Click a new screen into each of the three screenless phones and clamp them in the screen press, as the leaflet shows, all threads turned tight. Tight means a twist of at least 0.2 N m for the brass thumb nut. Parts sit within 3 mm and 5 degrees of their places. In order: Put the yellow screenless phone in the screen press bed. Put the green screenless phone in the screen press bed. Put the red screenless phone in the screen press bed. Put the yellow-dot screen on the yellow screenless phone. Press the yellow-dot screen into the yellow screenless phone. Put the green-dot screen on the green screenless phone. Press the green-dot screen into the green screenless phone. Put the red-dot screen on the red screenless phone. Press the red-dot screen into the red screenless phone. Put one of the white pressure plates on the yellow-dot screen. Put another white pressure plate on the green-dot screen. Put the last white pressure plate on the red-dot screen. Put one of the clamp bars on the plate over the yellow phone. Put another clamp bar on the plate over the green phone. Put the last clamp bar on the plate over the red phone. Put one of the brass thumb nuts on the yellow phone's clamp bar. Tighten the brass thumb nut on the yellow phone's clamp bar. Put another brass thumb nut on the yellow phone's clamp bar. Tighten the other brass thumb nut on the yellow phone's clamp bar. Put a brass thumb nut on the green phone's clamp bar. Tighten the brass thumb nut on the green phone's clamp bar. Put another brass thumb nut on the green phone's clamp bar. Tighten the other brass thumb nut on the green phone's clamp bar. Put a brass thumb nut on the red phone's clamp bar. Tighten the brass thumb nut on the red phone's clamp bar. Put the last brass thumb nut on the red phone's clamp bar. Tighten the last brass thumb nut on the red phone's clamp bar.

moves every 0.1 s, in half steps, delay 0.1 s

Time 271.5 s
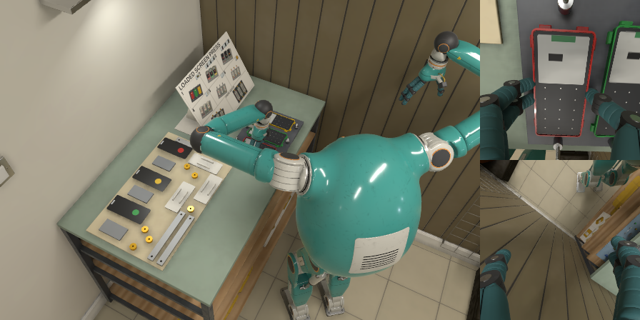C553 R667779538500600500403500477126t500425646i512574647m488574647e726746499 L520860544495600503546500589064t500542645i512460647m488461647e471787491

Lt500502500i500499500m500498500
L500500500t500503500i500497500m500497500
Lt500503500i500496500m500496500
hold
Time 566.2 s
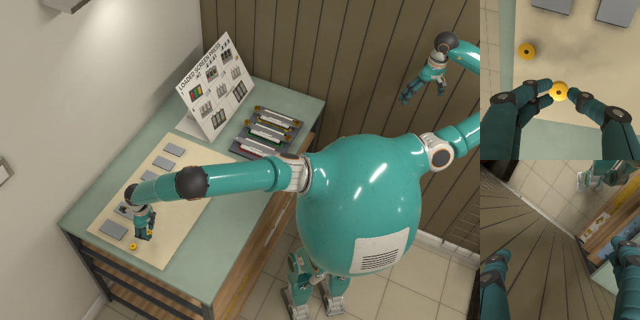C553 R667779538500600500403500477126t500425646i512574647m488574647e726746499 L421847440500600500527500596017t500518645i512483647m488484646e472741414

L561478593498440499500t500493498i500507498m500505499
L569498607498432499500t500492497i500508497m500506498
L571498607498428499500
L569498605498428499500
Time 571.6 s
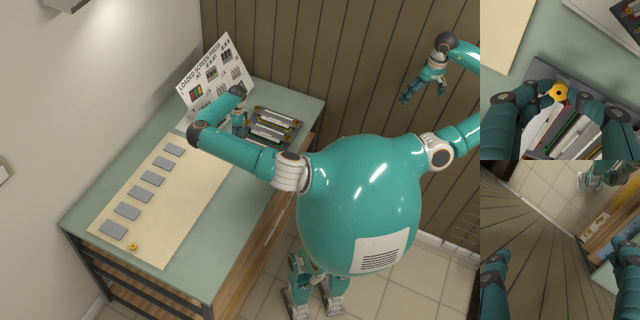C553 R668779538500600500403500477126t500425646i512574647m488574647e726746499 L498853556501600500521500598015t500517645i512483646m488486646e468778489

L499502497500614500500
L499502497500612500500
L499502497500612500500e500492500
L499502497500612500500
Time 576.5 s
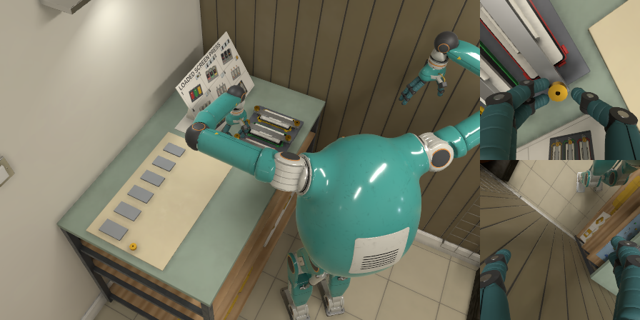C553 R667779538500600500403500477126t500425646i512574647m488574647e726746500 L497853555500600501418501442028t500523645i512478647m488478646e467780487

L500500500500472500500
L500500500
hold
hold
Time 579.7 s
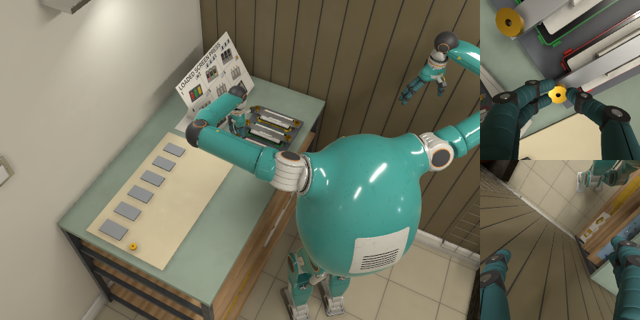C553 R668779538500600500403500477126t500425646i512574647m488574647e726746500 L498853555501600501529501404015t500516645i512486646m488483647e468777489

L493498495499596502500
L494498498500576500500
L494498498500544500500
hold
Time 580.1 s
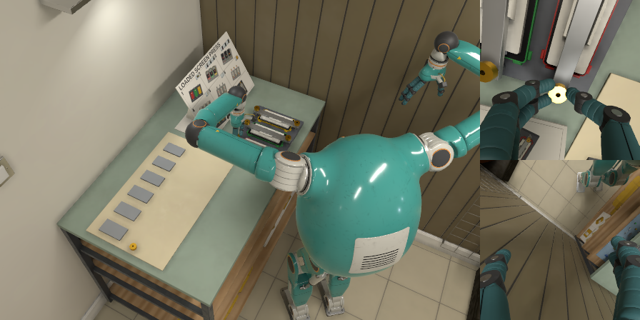C553 R668779538500600500403500477126t500425646i512574647m488574647e726746499 L498854555501600501473501404015t500516645i512486646m488483647e468777488

hold
Lm500520492
Lt500484493i500511496m500515494
L496498499499496502500t500494498i500504499m500505498
L496498499499488502500t500501500i500499500m500499500
L496498499500460500500t500502500i500498500m500498500
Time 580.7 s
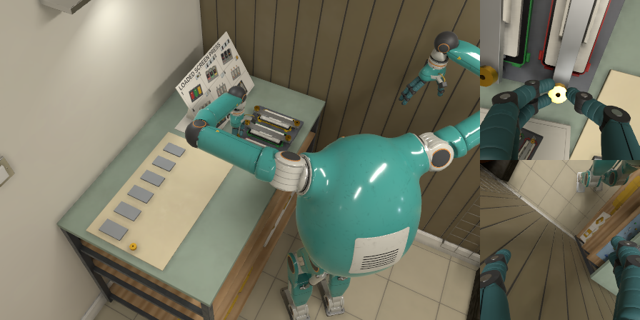C553 R668779538500600500403500477126t500425646i512574647m488574647e726746499 L498853555500600501474501403016t500516645i512485647m488482647e468777488

L498500499498430499500t500503500i500497500m500497500
L500500500498408499500t500504500i500497500m500497500
L502500501500392500500t500503500m500498500
L500500500499386502500i500498499e502496501
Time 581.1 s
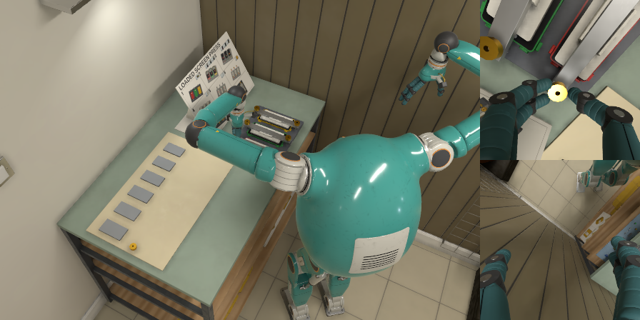C553 R667779538500600500403500477126t500425646i512574647m488574647e726746500 L498853555501600500529500404024t500520645i512481647m488478647e468778488

L502500501500386500500
L503500503500384500500
L502502501498386499500t500501500i500499500
L499498502500386500500
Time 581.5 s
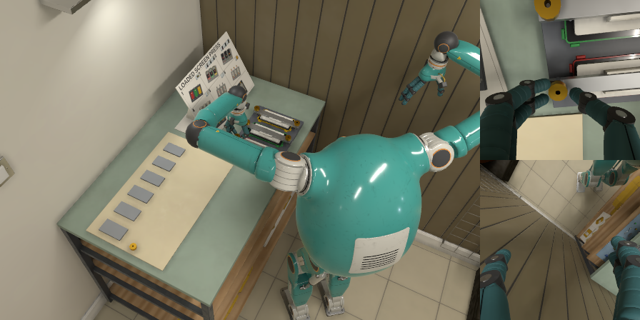C553 R668779538500600500403500477126t500425646i512574647m488574647e726746499 L498854555500600500592500460026t500521645i512479646m488478647e468778489

L499500502500384500500t500501500i500499501
L499500502500384500500t500501500e501498503
L499500502500384500500
L499498504500386500500
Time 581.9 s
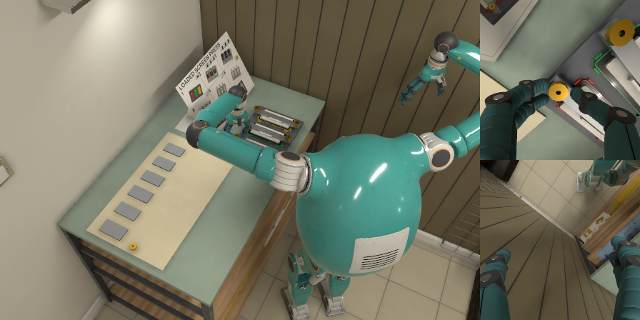C553 R667779538500600500403500477126t500425646i512574647m488574647e726746499 L498853555500600501590499544027t500522645i512478647m488478647e468778489

L497500501498386499500
L497500501498386499500
L498500499500386500500
L498500499499386502500e499496502
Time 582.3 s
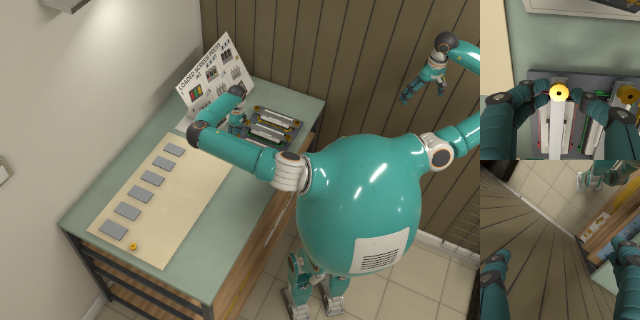C553 R667779538500600500403500477126t500425646i512574647m488574647e726746499 L498853556501600500525499597028t500523645i512478647m488478647e468779489

L498500499500384500500
L498500499500384500500
L498498499500384500500
L498500499498386499500
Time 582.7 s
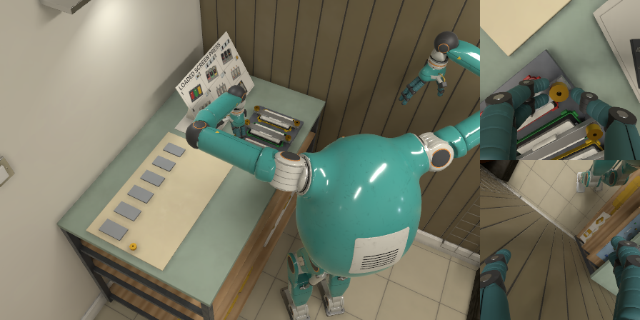C553 R668779538500600500403500477126t500425646i512574647m488574647e726746499 L497853556500600501442499582028t500523645i512478647m488478647e468779488

L498500499498386499500
L499500497500386500500
L501500498500386500500e499496497
L501500498500384500500
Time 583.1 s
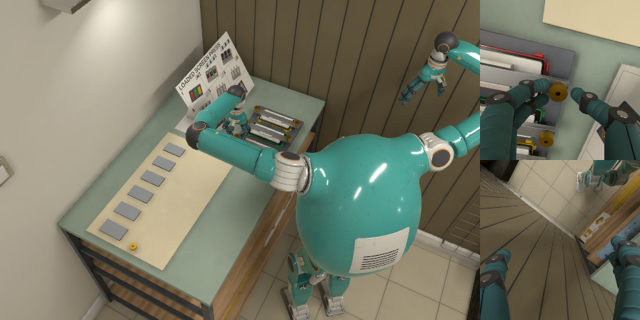C553 R667779538500600500403500477126t500425646i512574647m488574647e726746499 L497853555500600501400500509028t500523645i512478647m488478647e468779488

L501498498500388500500
L501500498498404499500
L500500500500424500500
L501500498500456500500
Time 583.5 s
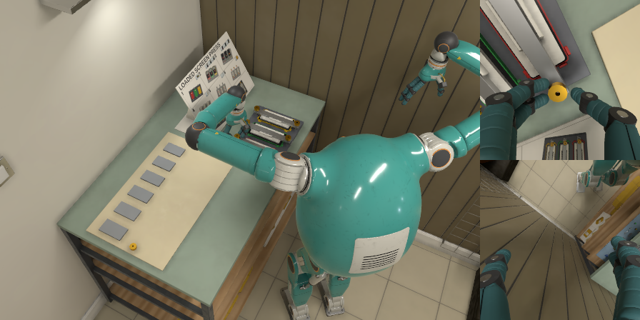C553 R667779538500600500403500477126t500425646i512574647m488574647e726746499 L497853555500600500422500437028t500523645i512478647m488478647e468780488

hold
L500500500500498500500
hold
Lt500496500i500505500m500505500
L500500500500506500500m500506500
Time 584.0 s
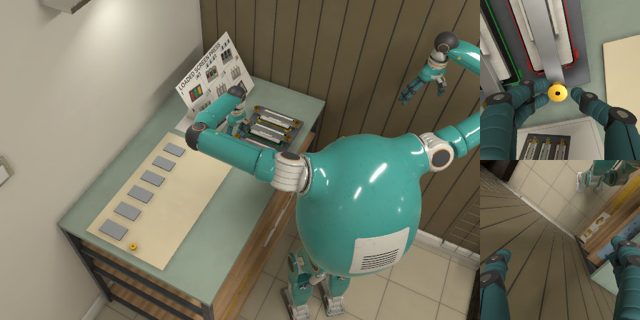C553 R667779538500600500403500477126t500425646i512574647m488574647e726746499 L497853555500600501431500428027t500523645i512478647m488478647e468780488

L500500500500516500500t500496501i500506500m500506500
L500500500500540500500t500496501i500506500m500501500
L498500499500568500500t500495500i500501499
L498500499500592500500t500499499i500502499m500502499
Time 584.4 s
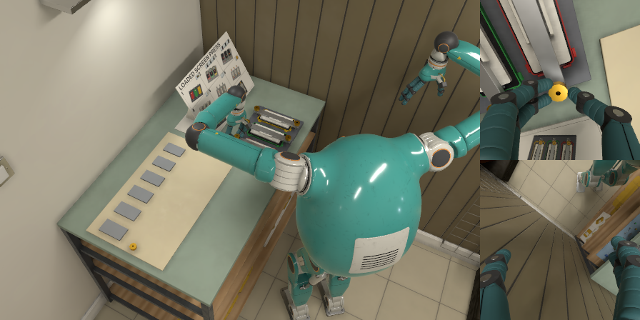C553 R668779538500600500403500477126t500425646i512574647m488574647e726746499 L497853555500600501417500445018t500518646i512483647m488482647e468780488

L499500502500608500500t500491496i500508497m500510497
L499500502500612500500t500483492i500516494m500517494e501492504
L500500500500614500500t500477489i500520492m500520492
L500500500502616501500
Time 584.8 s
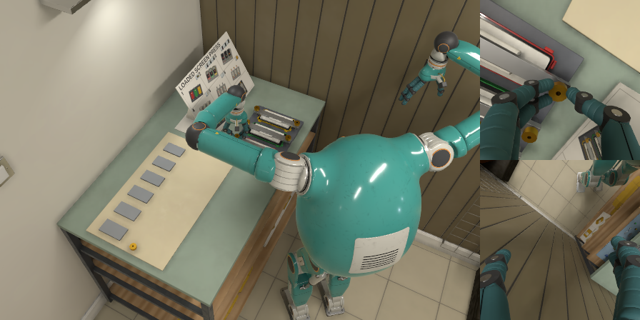C553 R668779538500600500403500477126t500425646i512574647m488574647e726746500 L497853555500600500402500521015t500516645i512485646m488484647e468779488

L502498501502616501500i500517493
L502498501500614500500
L502500501500614500500t500480490i500515494m500516493
L502498501500614500500t500477489i500516493m500518492
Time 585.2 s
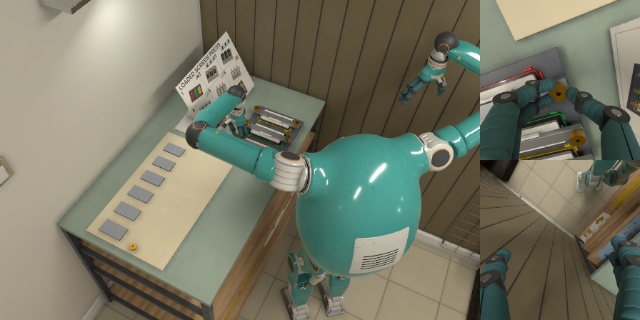C553 R667779538500600500403500477126t500425646i512574647m488574647e726746500 L497853556500600500452500588014t500516645i512486646m488484646e468779489

L503498499500616500500e501492503
L503500499500616500500
L503498499502616501500m500517493
L503498497502616501500
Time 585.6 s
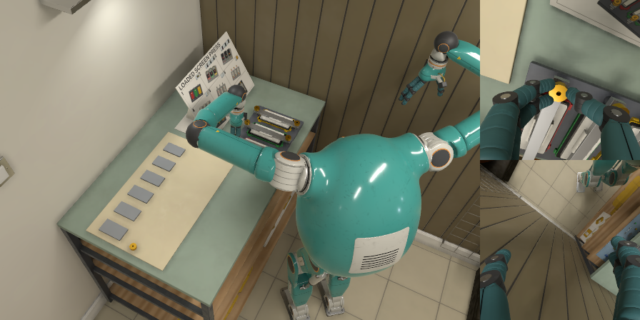C553 R667779538500600500403500477126t500425646i512574647m488574647e726746500 L498854556500600500536500593014t500516645i512486646m488485646e468778489

L503498497500614500500
L501498496500614500500
L501498496501616498500
L501498496500616500500
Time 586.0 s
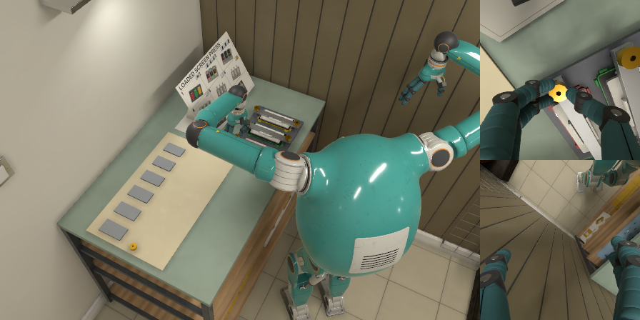C553 R667779539500600500403500477126t500425646i512574647m488574647e726746500 L498854556500600501594500534014t500516645i512486646m488485646e468778489

L501500496500616500500e500492500
L499500496500614500500
L499498496500614500500
L498498495500616500500
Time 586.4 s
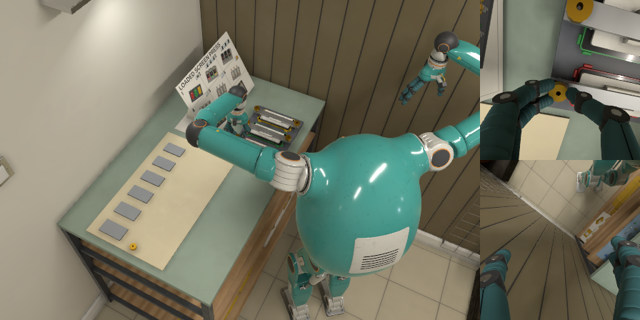C553 R668779538500600500403500477126t500425646i512574647m488574647e726746499 L498854555500600501587500450014t500516645i512485646m488485646e468777489

L498500495500616500500
L497500497500614500500
L497498497500610500500
L497498497500596500500
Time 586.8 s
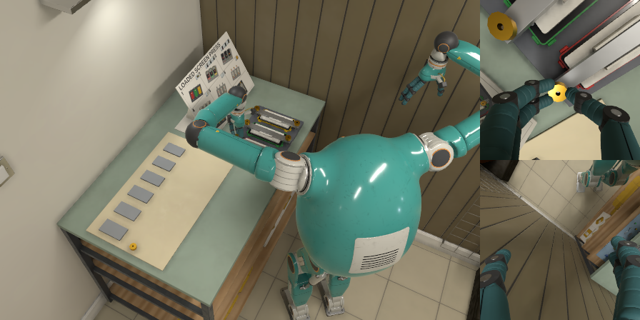C553 R668779538500600500403500477126t500425646i512574647m488574647e726746500 L498854555500600501519501402014t500515645i512485646m488484646e468777488

L498500499500576500500
L498500499500544500500
hold
Lt500481491i500516494m500517493
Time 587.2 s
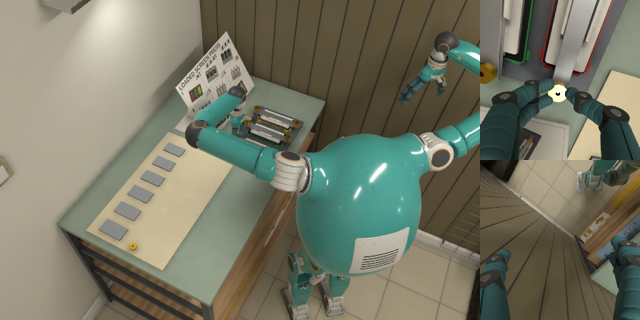C553 R668779538500600500403500477126t500425646i512574647m488574647e726746500 L498854555500600501473501404014t500515645i512485646m488484647e468777488

Lt500479489i500518492m500519492
Lt500484493i500514495m500514495
L499498497500496500500t500494498i500505499m500505499
L501498498500488500500t500501500i500499500m500499500e501492503
L501500498498462499500t500502500i500498500m500498500
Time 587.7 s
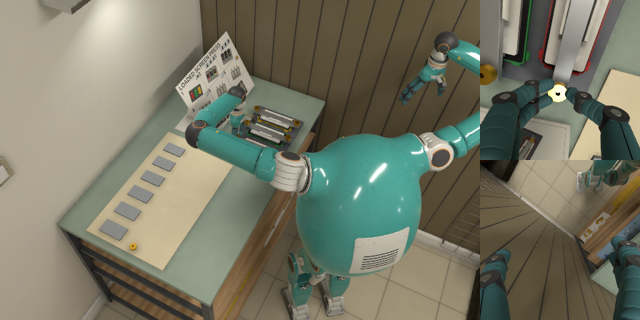C553 R668779538500600500403500477126t500425646i512574647m488574647e726746499 L498853555500600501475501403015t500516645i512484647m488483647e468777488

L501500498498434499500t500503499i500497499m500498499
L500500500500412500500t500504499i500496499m500497499
L502500501500398500500t500505500i500496499m500497499
L502500501500390500500i500496500
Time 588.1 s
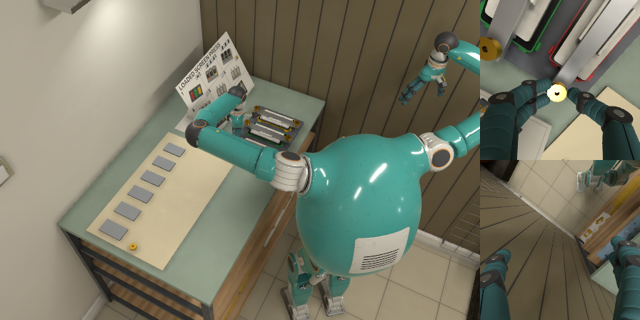C553 R668779538500600500403500477126t500425646i512574647m488574647e726746499 L498853555500600501528501404023t500520644i512480646m488479647e468777488

L504500501500390500500i500498500m500499500
L501500503500392500500
L501500503498390499500e502496505
L501500503498390499500
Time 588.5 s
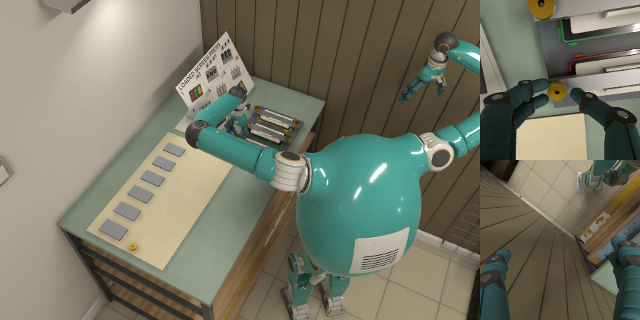C553 R668779538500600500403500477126t500425646i512574647m488574647e726746500 L498854555500600501589500455028t500522645i512477646m488478646e468777489

L501498503500390500500
L499500502500392500500
L497500501500390500500
L499500502499390502500
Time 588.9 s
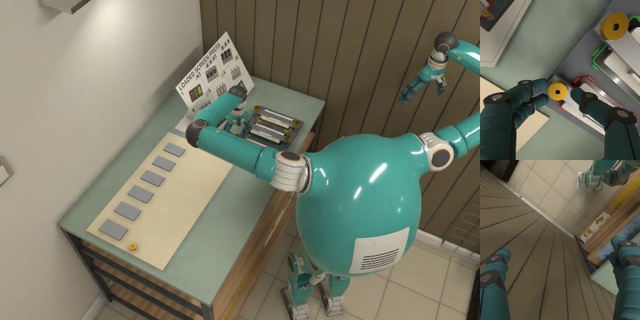C553 R668779538500600500403500477126t500425646i512574647m488574647e726746500 L498853555501600501594499534028t500522645i512477646m488478646e468778489

L499500502499390502500
L499500504500390500500
L497500501500390500500e500496500
L498500499498390499500
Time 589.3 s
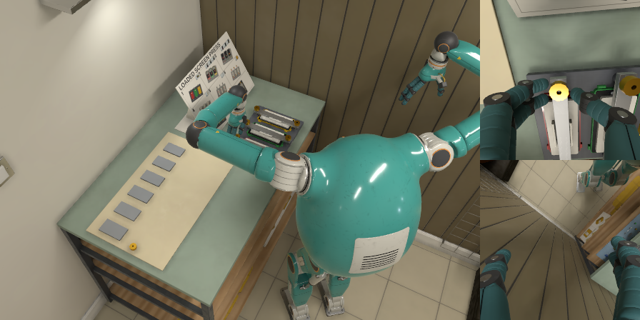C553 R668779538500600500403500477126t500425646i512574647m488574647e726746499 L498853556500600501538499592028t500522645i512477646m488478646e468778489

L498498499500390500500
L498500499500392500500
L497500501500392500500
L496500499500392500500
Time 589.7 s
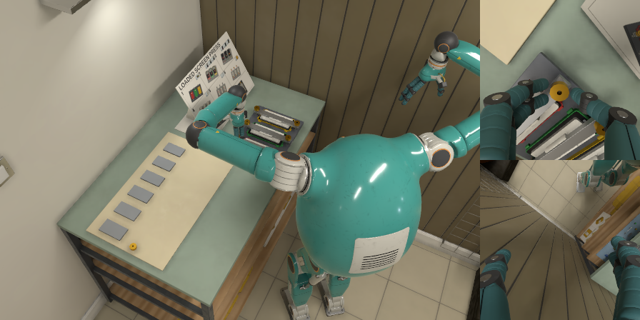C553 R668779538500600500403500477126t500425646i512574647m488574647e726746499 L498853556500600501458499591028t500522645i512477646m488478646e468779489

L499500497498392499500
L499500497498390499500
L500500500500392500500e500496500
L501500498500406500500
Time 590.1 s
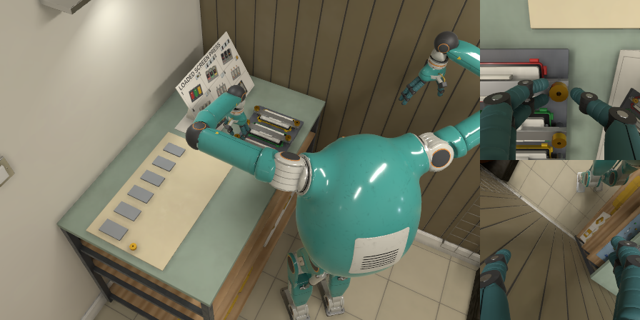C553 R667779538500600500403500477126t500425646i512574647m488574647e726746499 L497853555500600500405500532028t500522645i512477646m488478646e468779488

L501500498500426500500
L499502497500458500500
L500500500500486500500
hold
